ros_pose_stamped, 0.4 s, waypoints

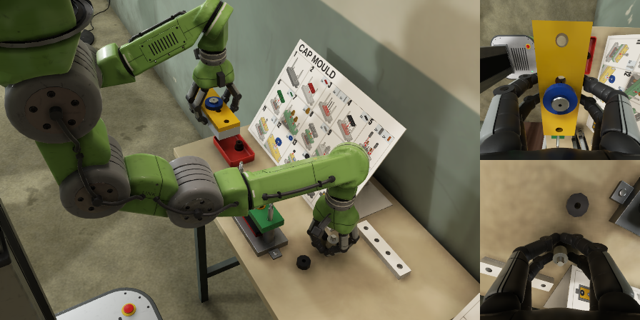R 552 -286 30, 0 0 -100, -41 91 0, 0, tips 18 -6 146, 18 7 146, -18 19 147, -18 -19 147. L 456 95 182, 0 0 -100, 100 -3 0, 49, tips 18 33 146, 18 -32 146, -18 -32 146, -18 33 146. Base. Camera 35 -767 920, 37 63 -68, 87 -48 2
right_pose: {position: {x: 0.5517, y: -0.2858, z: 0.0300}, orientation: {x: -0.208, y: 0.978, z: -0.001, w: 0.002}}
right_gripper: {position: 0.0000}
right_thumb: {thumb_x: 0.0183, thumb_y: -0.0060, thumb_z: 0.1458}
right_index: {index_x: 0.0184, index_y: 0.0070, index_z: 0.1458}
right_middle: {middle_x: -0.0184, middle_y: 0.0191, middle_z: 0.1467}
right_ring: {ring_x: -0.0184, ring_y: -0.0188, ring_z: 0.1467}
left_pose: {position: {x: 0.4556, y: 0.0947, z: 0.1823}, orientation: {x: -0.719, y: -0.695, z: 0.001, w: 0.002}}
left_gripper: {position: 0.0489}
left_thumb: {thumb_x: 0.0182, thumb_y: 0.0327, thumb_z: 0.1460}
left_index: {index_x: 0.0184, index_y: -0.0322, index_z: 0.1462}
left_middle: {middle_x: -0.0184, middle_y: -0.0322, middle_z: 0.1461}
left_ring: {ring_x: -0.0184, ring_y: 0.0328, ring_z: 0.1459}
base: {forward: 0.0000, left: 0.0000, turn_left: 0.000}

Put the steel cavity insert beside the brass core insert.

right_pose: {position: {x: 0.5380, y: -0.2726, z: 0.1207}, orientation: {x: -0.204, y: 0.979, z: -0.001, w: 0.002}}
right_thumb: {thumb_x: 0.0183, thumb_y: -0.0042, thumb_z: 0.1447}
right_index: {index_x: 0.0184, index_y: 0.0041, index_z: 0.1446}
right_middle: {middle_x: -0.0184, middle_y: 0.0133, middle_z: 0.1451}
right_ring: {ring_x: -0.0184, ring_y: -0.0129, ring_z: 0.1453}
left_pose: {position: {x: 0.4552, y: 0.0944, z: 0.1852}, orientation: {x: -0.719, y: -0.695, z: 0.000, w: 0.002}}
left_gripper: {position: 0.0342}
left_thumb: {thumb_x: 0.0183, thumb_y: -0.0027, thumb_z: 0.1321}
left_index: {index_x: 0.0174, index_y: 0.0158, index_z: 0.1222}
left_middle: {middle_x: -0.0194, middle_y: 0.0158, middle_z: 0.1221}
left_ring: {ring_x: -0.0194, ring_y: -0.0152, ring_z: 0.1229}
